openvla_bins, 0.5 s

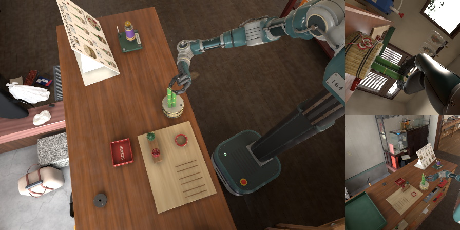R -3 -110 951, -72 66 -21, 68 62 -39, 13, tips 15 34 123, 24 61 125, 6 62 125, -10 43 56, -22 42 50. Base. Camera 968, 1 -41 -91

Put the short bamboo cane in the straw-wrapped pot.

128 131 133 128 124 121 0 129 128 129 128 127 128 128 128 128 128 128 128 128 128 128 128 128 128
